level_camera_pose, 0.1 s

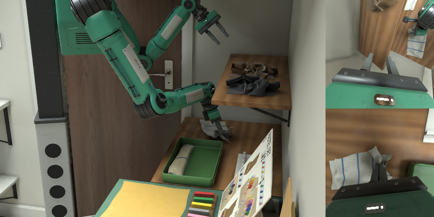R 249 781 1789, 37 93 7, 3 6 -100, 3. L 257 395 1917, 66 74 -16, -72 68 13, 40. Base. Camera 1629, 0 35 94, 100 1 0
R562695697537593507503506400003 L564599729566574484428568513040 B500500500

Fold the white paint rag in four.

R562693698537593508504507400003
